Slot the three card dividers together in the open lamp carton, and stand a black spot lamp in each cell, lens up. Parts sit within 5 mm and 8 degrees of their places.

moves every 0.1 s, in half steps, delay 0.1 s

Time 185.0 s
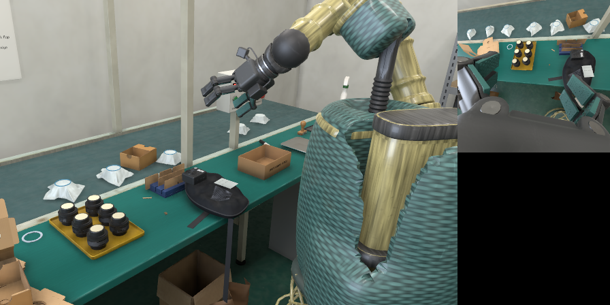C522 R497568491433568529567538564112e609494563

hold
B499500505
B497500516
B495500532
R498500496 B493500547
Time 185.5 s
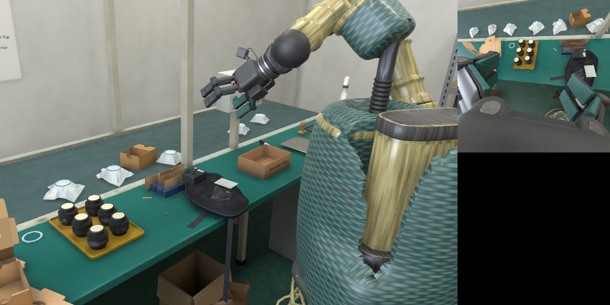C522 R497568485431568526564538567112e605494563

B491500557
B490499565
B489499569
B489499569
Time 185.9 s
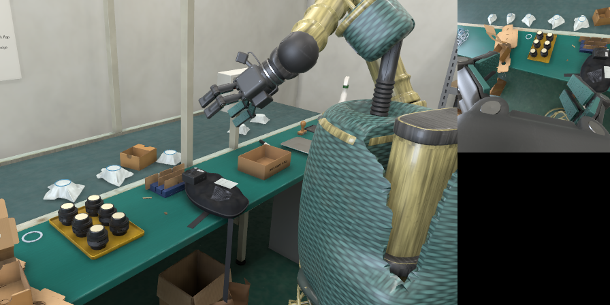C522 R497568461428568512550538578112e589494558

B490499563
B491499554
B493500542
B495500528
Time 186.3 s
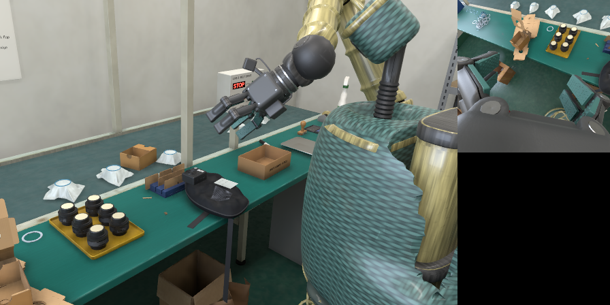C522 R501568441427568500536538585112e575493552

R500500503 B498500513
hold
hold
hold
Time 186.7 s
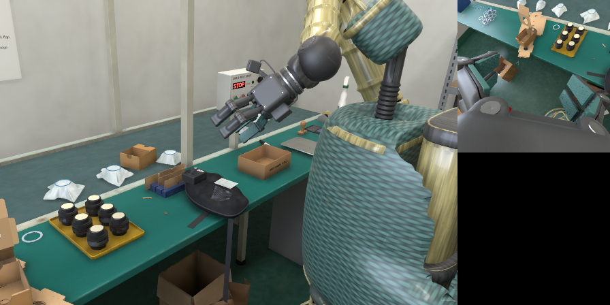C522 R502568438427568499534538586112e574493551

hold
R491510522501508499460
R483524546504516498460
R474536568504524498460
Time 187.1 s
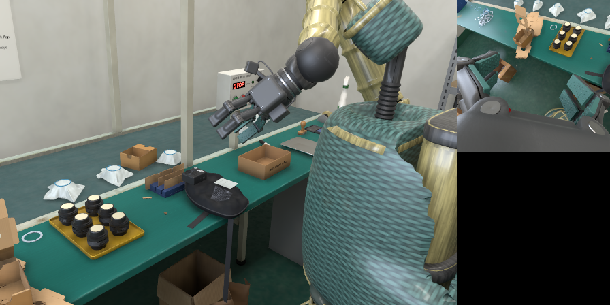C522 R500571443427569504539537584098e574493551

R468542581505530497460
R464544591505534497483
R465546593505534497500
R465546593507534495500
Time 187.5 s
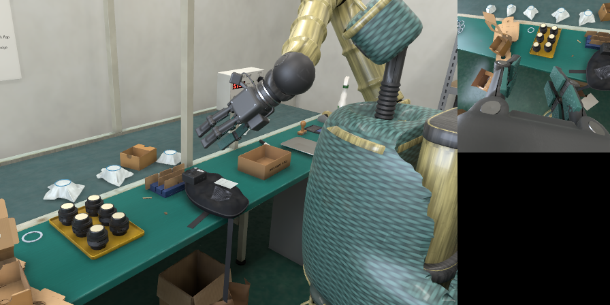C522 R492581463432570523559533574056e574494552

R465546593505534494500
R465546593505536494500e479512503
R464546591505536494500
R464548591505534494500
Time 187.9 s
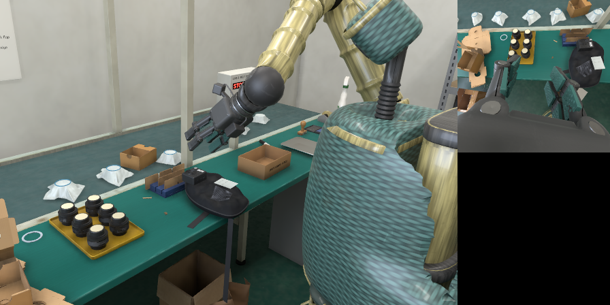C522 R485590480442571540576528559056e572495552

R465548590505534494500
R467548591504534493500
R465546593503534494500
R465546593503534494500
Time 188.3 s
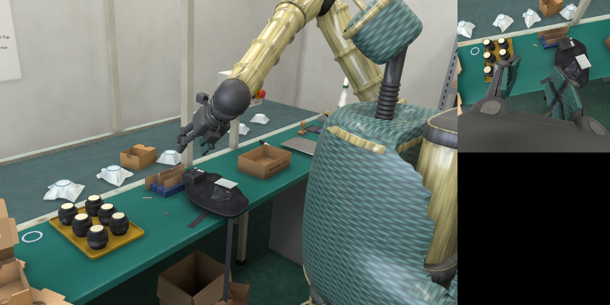C522 R476602503460572556591522536056e564501554

R467546591504534493500
R464548591504534493500
R464548591503534494500
R465548590500534494500
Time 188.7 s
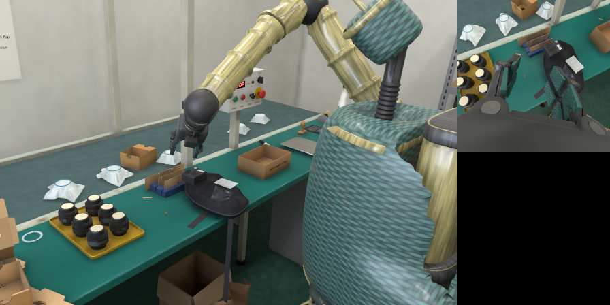C522 R469612523480573565598517511056e556507556

R467548591501534493500e457546524
R467546591501534493500
R465548590500532494500
R465548590500532494500
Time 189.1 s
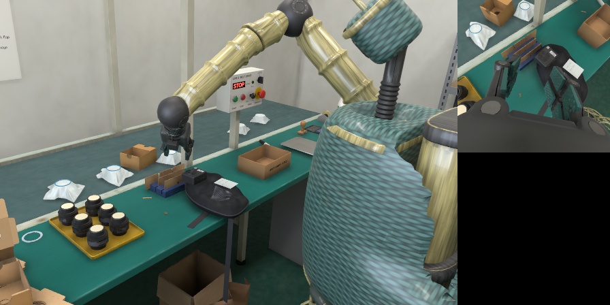C522 R461622543501574568598511486056e547518561

R465548590500534494500
R464548591498534493500
R465546590498532493500
R465548590498532496500
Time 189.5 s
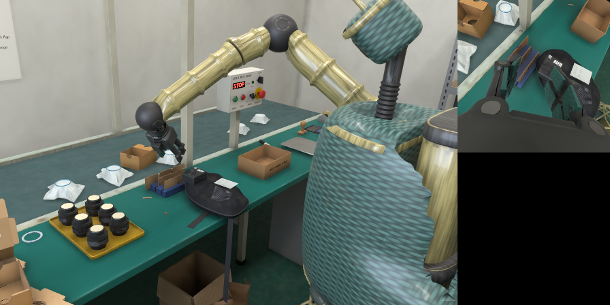C522 R453633563523574563592505461056e538532566

R467548588498532496500
R468546587497532495500
R469542580497528495500
R476532559500522497500
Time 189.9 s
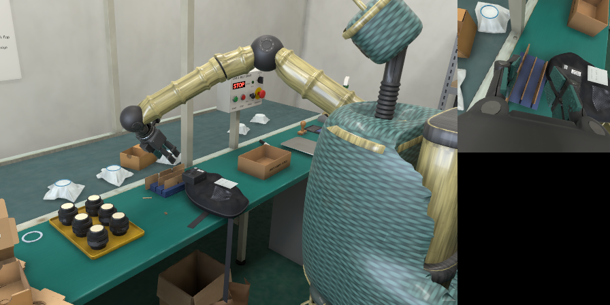C522 R446642580539574555581501442056e531544570

R485520538500514500500
R492508517500506500500
R497502506
hold
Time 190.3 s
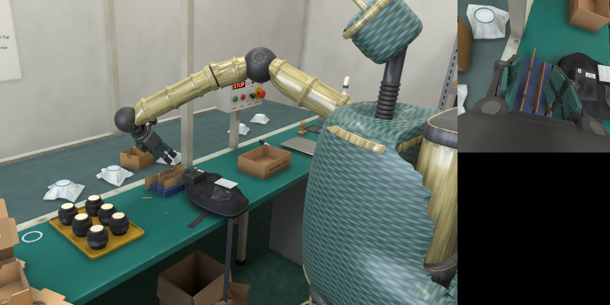C522 R443646587545574550575499434056e527554572

hold
R505520507500498500466
R509542514
R508550512500498500500
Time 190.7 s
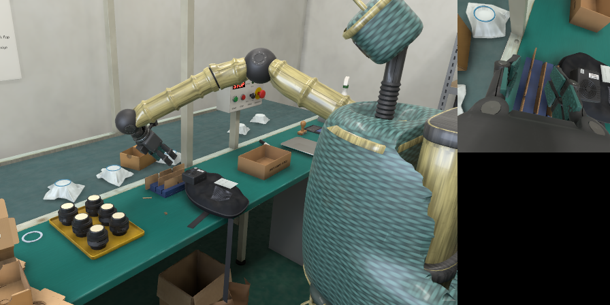C522 R444650588544574551576499435044e527556573

R505548507
R504540501
R503534500
R500518500
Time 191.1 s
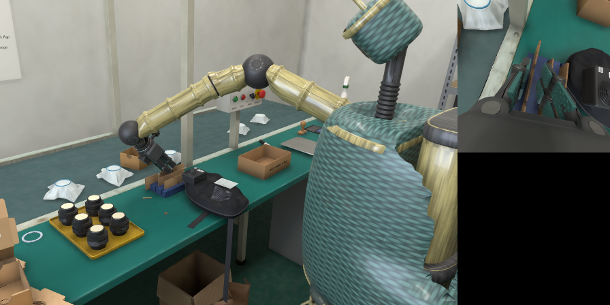C522 R445660589544574551576499435022e526561574

hold
hold
R500500500500500500478
hold
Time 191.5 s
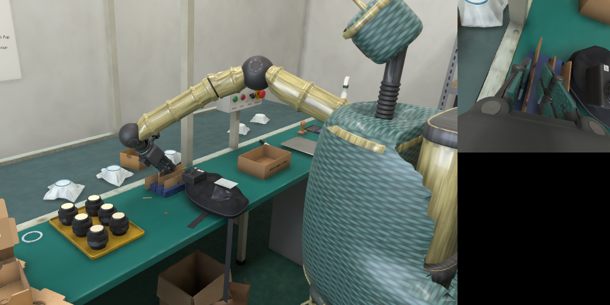C522 R445660589544574551576500435018e526562574

hold
hold
hold
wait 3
R500476500
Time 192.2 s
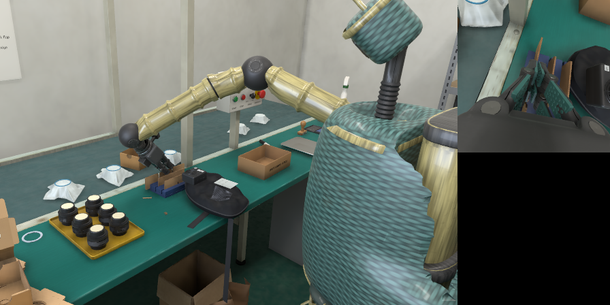C522 R445660589544574551576500435002e525562574

R500452500
R501428499
R501414499
R507406504500500500500
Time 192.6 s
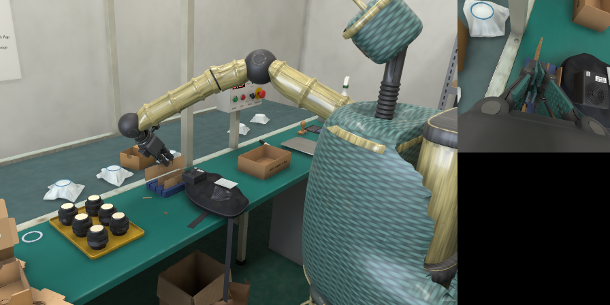C522 R445649589544574551576500435002e528556574

R519410509
R548430521
R574456531
R589480539e571452550
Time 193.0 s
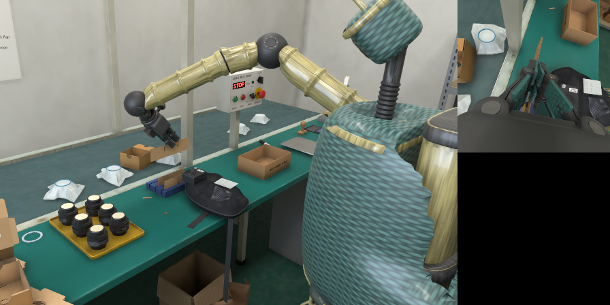C522 R455631594543574552577500436002e540539578

R591494542e572462551
R591500542499500499500e572464549
R593500540e573466544
R594500542e575468543
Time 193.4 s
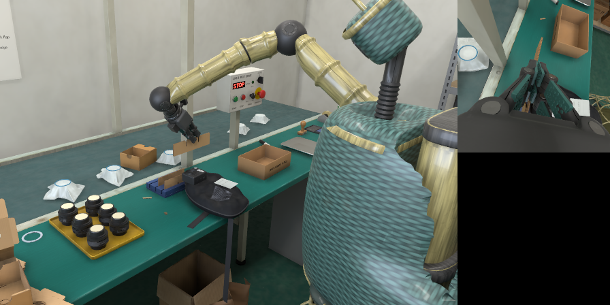C522 R472630602543574552577500436002e552533586

R594502542e576472541
R593500543e577474537
R593500540e577478534
R593498540501500499500e580478534
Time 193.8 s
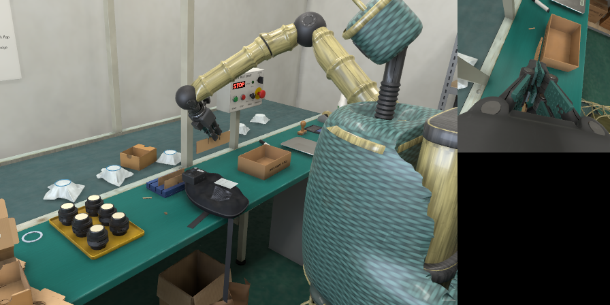C522 R493630612543574552577500436002e569526595

R591500539
R590504540500500500500
R590508540
R591512539
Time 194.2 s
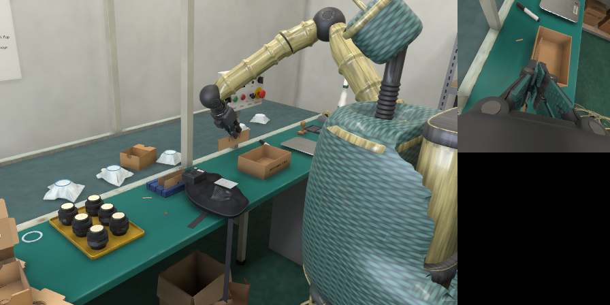C522 R516631622542574552577500437002e591521604

R591518539
R589524539500498497500e575506527
R586530536e572512530
R580534534500500500500
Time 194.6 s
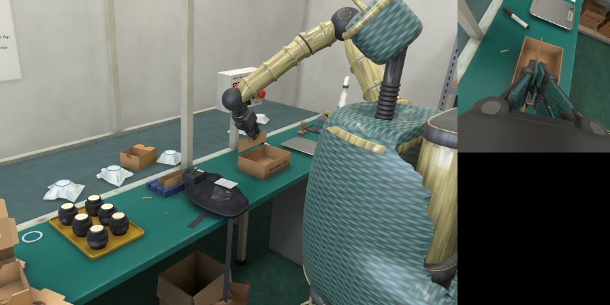C522 R533635630542574552578500437002e604521608

R571534532
R552526523
R535518515
R519508506
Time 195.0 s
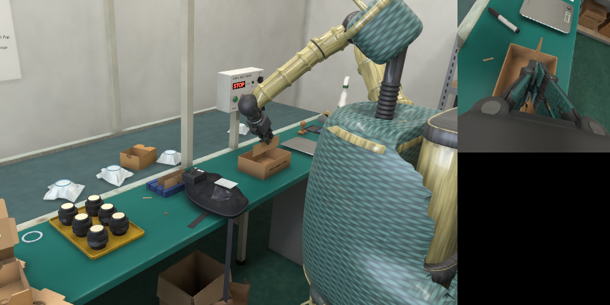C522 R548642637542574552578500437002e617524614

hold
hold
hold
hold
hold
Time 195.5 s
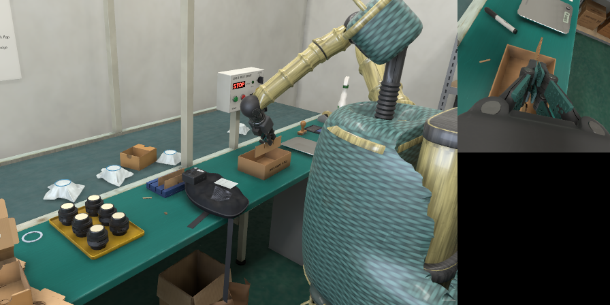C522 R549643637542574552578500437002e618524614

R487504499
R479512500
R484526499
R496540499
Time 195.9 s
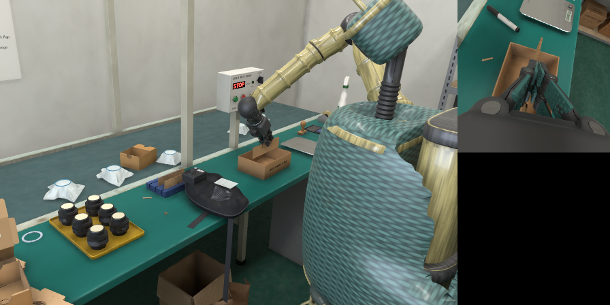C522 R546644637543574552578500437002e615525614

R501548499
R501550499
R499546499500498500500
R499538499
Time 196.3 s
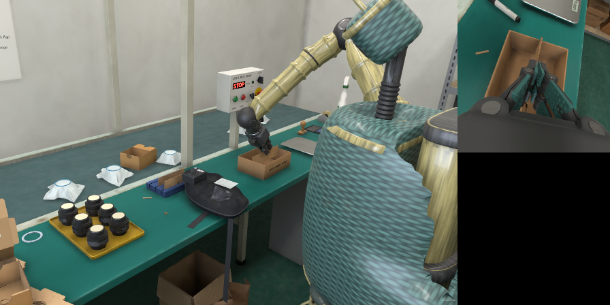C522 R546655637542574552578500437002e610530617

R501530499
R500520500
R500510500
hold
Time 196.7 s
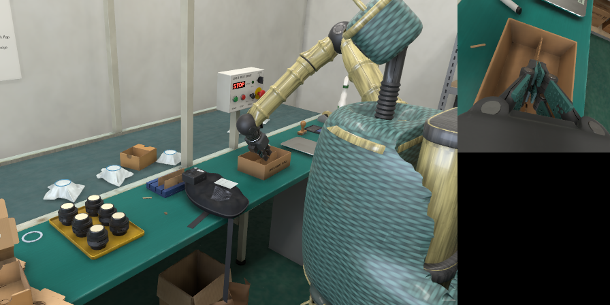C522 R546661637542574553578500438002e606534618

hold
R500500500500500500516
hold
hold
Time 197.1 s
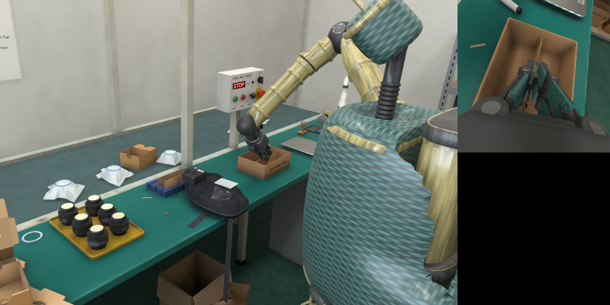C522 R546661637542574553578500438023e606534618

hold
hold
hold
hold
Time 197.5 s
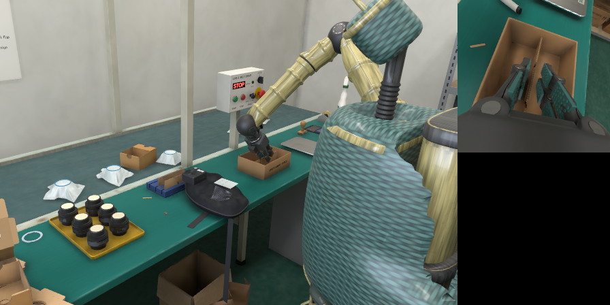C522 R546661637542574553578500438022e606534618

hold
hold
hold
R500476500
R499450499
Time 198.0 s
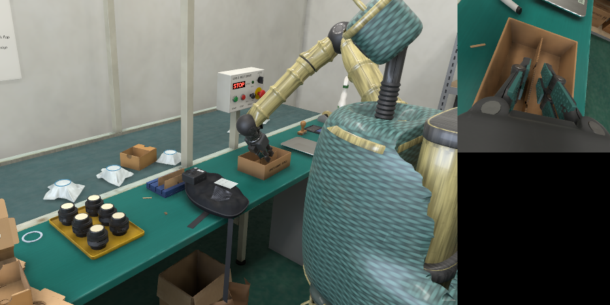C522 R546661637542574553578500438022e606534618

R491426492
R478420486e519464479
R450436472500502500500
R425460457
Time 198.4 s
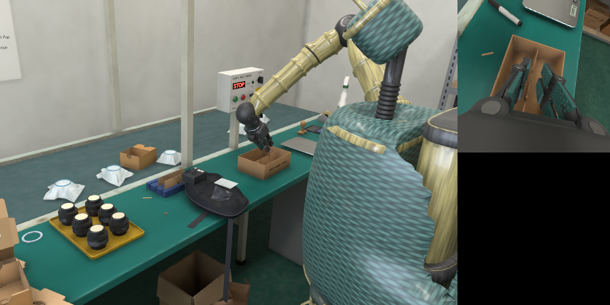C522 R542645635542574553578500438022e609525613

R411474450
R408478447
R411482447
R411486450
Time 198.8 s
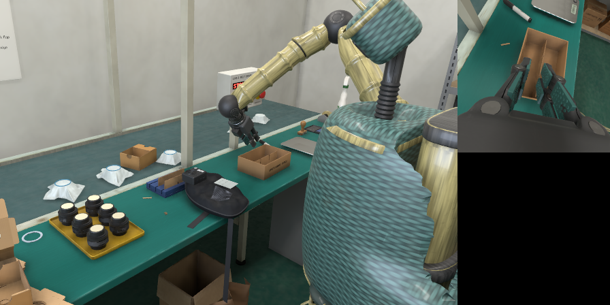C522 R526640625542574552578500437022e596524608

R407490448e421512472
R406494446e421518472
R409496448500502500500
R409498448
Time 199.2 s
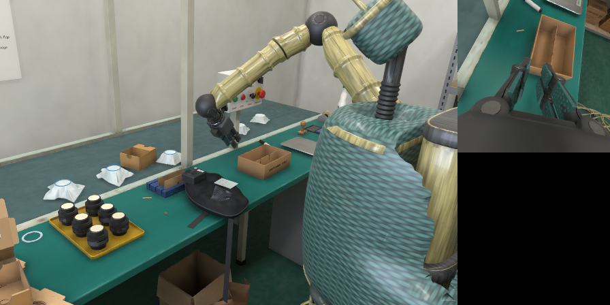C522 R505637613543574552578500437022e578526601

R408500447
R409502448
R411500447
R411498447
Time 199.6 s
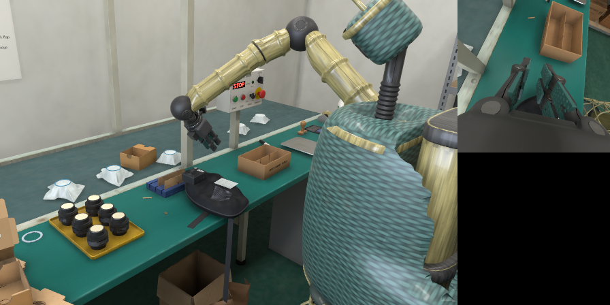C522 R485637601544574552577499436022e560531592

R408500447e430536458
R409502448
R411508450
R412514448501502501500
